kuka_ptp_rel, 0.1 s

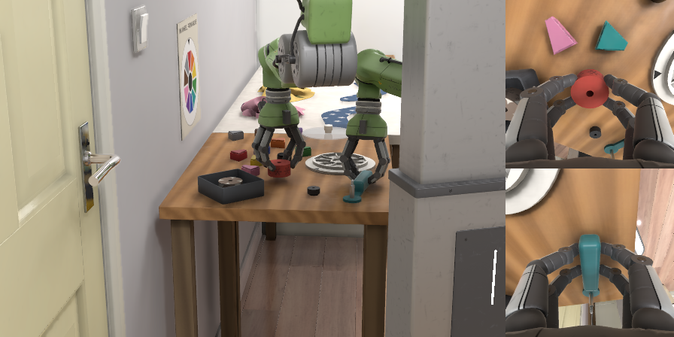R joints -18 3 46 45 55 -127 -172, 482 -27 21, -18 11 -98, -55 -84 0, 20, tips 19 -18 146, 18 19 146, -18 19 145, -18 -18 145. L joints -5 8 61 19 34 -107 142, 581 153 45, 0 0 -100, 22 -97 0, 35, tips 19 26 146, 18 -25 146, -18 -27 146, -18 26 146. Torso joints 746. Base. Camera -1298 652 591, 94 -22 -28, -23 -97 -2

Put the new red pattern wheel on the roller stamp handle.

R: GRIP(5.7)
L: PTP_REL {A1 -0.57, A2 -3.49, A3 4.23, A4 0.86, A5 1.11, A6 -2.26, A7 0.71}
L: GRIP(20.2)
